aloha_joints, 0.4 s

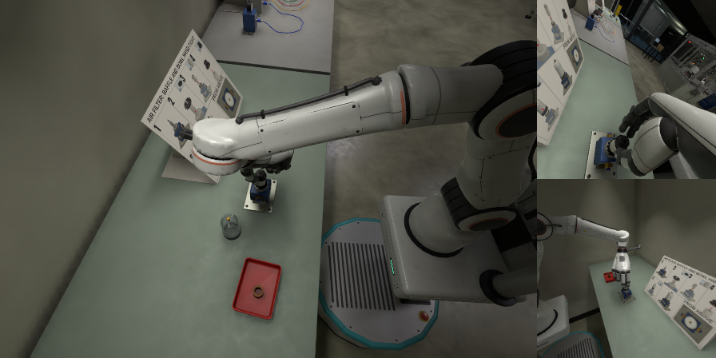R joints -3 23 88 -66 113 93, 576 -90 130, -2 1 -100, -54 -84 0, 32, tips 21 40 176, 34 93 178, 8 93 178, -14 57 94, -31 56 84. Torso joints 486. Base. Camera 543 301 722, 2 -53 -85, -100 -5 1
[-0.054, 0.410, 1.533, -1.151, 1.976, 1.620, 0.23, 0.021, 0.040, 0.176, 0.034, 0.093, 0.178, 0.008, 0.093, 0.178, -0.014, 0.057, 0.094, -0.031, 0.056, 0.084, 0.486, 0.000, 0.000, 0.000]

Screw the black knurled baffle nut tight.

[-0.069, 0.111, 1.930, -1.081, 1.279, 1.354, 0.24, 0.020, 0.039, 0.176, 0.034, 0.093, 0.178, 0.008, 0.092, 0.178, -0.014, 0.057, 0.094, -0.030, 0.055, 0.085, 0.486, 0.000, 0.000, 0.000]
